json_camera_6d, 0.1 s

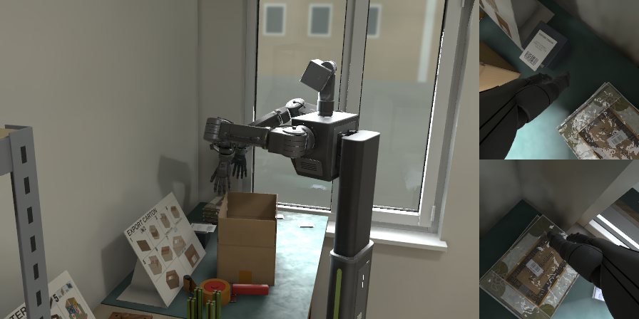R -34 74 2313, -31 92 -26, 15 31 94, 34, tips 58 73 73, 27 115 86, 5 124 91, -18 116 87, -40 98 76. L -75 98 2197, 14 60 78, 29 -78 55, 34, tips 57 -73 72, 28 -115 86, 5 -124 91, -19 -116 87, -40 -98 76. Base. Camera 1714, 2 -96 -26
{"right": {"position": [-0.034, 0.074, 2.313], "rotation": [-0.940, -0.249, 0.233, 0.149, 0.312, 0.938], "gripper": 0.034, "thumb": [0.058, 0.073, 0.073], "index": [0.027, 0.115, 0.086], "middle": [0.005, 0.124, 0.091], "ring": [-0.018, 0.116, 0.087], "little": [-0.040, 0.098, 0.076]}, "left": {"position": [-0.075, 0.098, 2.197], "rotation": [-0.948, -0.149, 0.280, 0.286, -0.783, 0.553], "gripper": 0.034, "thumb": [0.057, -0.073, 0.072], "index": [0.028, -0.115, 0.086], "middle": [0.005, -0.124, 0.091], "ring": [-0.019, -0.116, 0.087], "little": [-0.040, -0.098, 0.076]}, "base": [0.000, 0.000, 0.000]}

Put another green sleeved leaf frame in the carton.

{"right": {"position": [-0.034, 0.085, 2.380], "rotation": [-0.947, -0.215, 0.238, 0.139, 0.392, 0.909], "gripper": 0.034, "thumb": [0.058, 0.073, 0.073], "index": [0.027, 0.115, 0.086], "middle": [0.004, 0.124, 0.090], "ring": [-0.019, 0.116, 0.087], "little": [-0.040, 0.098, 0.076]}, "left": {"position": [-0.075, 0.117, 2.255], "rotation": [-0.950, -0.186, 0.250, 0.295, -0.793, 0.533], "gripper": 0.034, "thumb": [0.057, -0.074, 0.073], "index": [0.028, -0.116, 0.086], "middle": [0.005, -0.124, 0.091], "ring": [-0.019, -0.116, 0.087], "little": [-0.040, -0.098, 0.076]}, "base": [0.000, 0.000, 0.000]}
